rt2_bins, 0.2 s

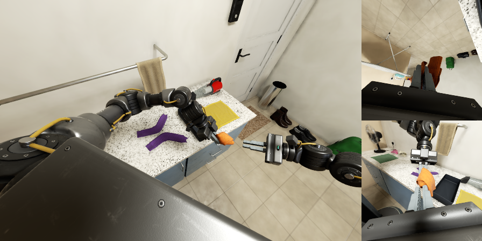R 458 -126 564, 0 94 -34, 95 11 29, 7. L 460 -12 508, 0 -70 -71, 100 1 0, 6. Base. Head 25 52. Camera 118 32 1043, 56 26 -79, 42 -91 0

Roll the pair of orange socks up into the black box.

0 128 128 128 128 128 128 235 136 135 126 131 129 139 255 128 128 128 128 128
